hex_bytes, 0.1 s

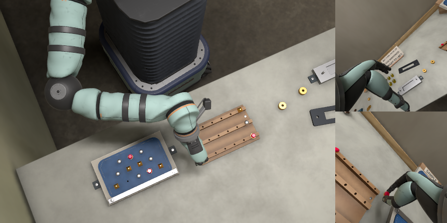R 78 1201 179, 0 100 0, 40 0 -92, 3, tips 13 27 104, 13 49 105, 6 37 55. L 424 970 523, 0 100 0, -54 0 84, 81, tips 13 10 103, 18 -89 104, 3 -90 105. Base. Camera 1265, 0 97 25, 100 0 0

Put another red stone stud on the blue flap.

6DE7ED7FD800800800FFF8008008008008008008018077EE800800800800800800000800800800800800800800800800800800800
